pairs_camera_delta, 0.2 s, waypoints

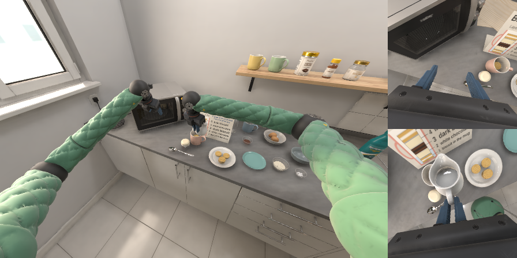R 16 3 759, 13 65 75, 79 39 -48, 11. L -241 -109 804, 8 38 92, 94 29 -20, 69. Base. Head -1 38. Camera 1591, 0 -78 -62

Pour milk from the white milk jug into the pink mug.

R: position x=+103 y=+6 z=+11 rotation rx=+5.8 ry=+2.2 rz=-4.5 grip=-10 | L: position x=+61 y=-50 z=+46 rotation rx=+1.0 ry=-8.0 rz=-13.4 grip=-16 | base forward=+0 left=+0 turn_left=+0.1 | head pan=+0.2 tilt=-0.1
